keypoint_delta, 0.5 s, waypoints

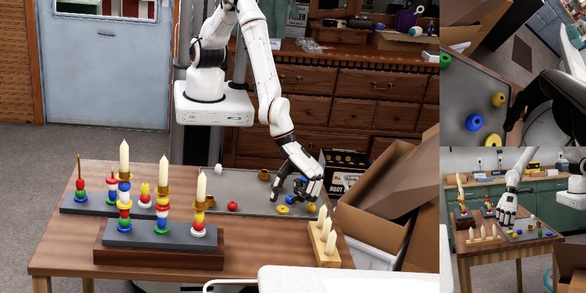R 300 827 1303, -14 98 -17, 94 8 -33, 40, tips 15 -1 176, 29 59 165, 9 62 105, -14 57 94, -30 55 84. Camera 874, 4 45 89, 100 -8 0

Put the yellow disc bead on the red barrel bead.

R503532498487496506494502503t500499500i500499500m500500500r500500500l500500500
